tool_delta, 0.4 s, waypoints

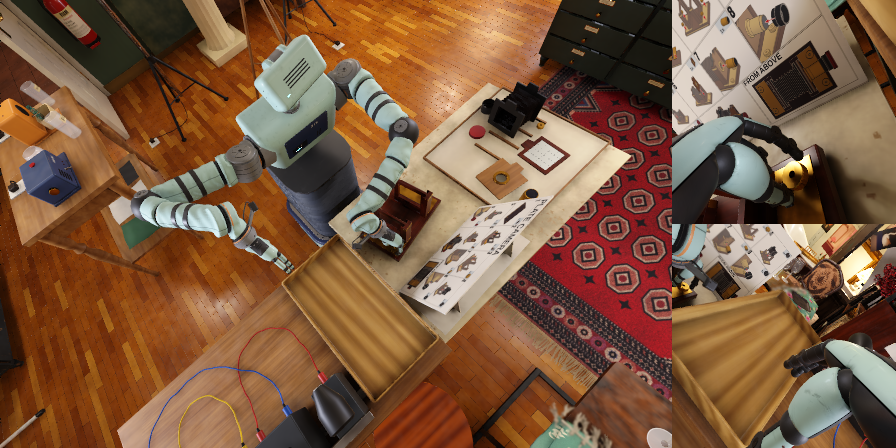R -329 783 263, 0 100 0, 77 0 -64, 81, tips 13 -10 103, 18 89 104, 3 90 105. L -1 991 344, 0 100 0, -95 0 31, 5, tips -2 -28 105, 27 -54 106, 6 -38 58. Base. Camera 1037, -18 89 41, 98 20 0

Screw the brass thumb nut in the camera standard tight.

R500500500500500500500 L500500500500500500509t517505499i485496499m500500499 B500500500
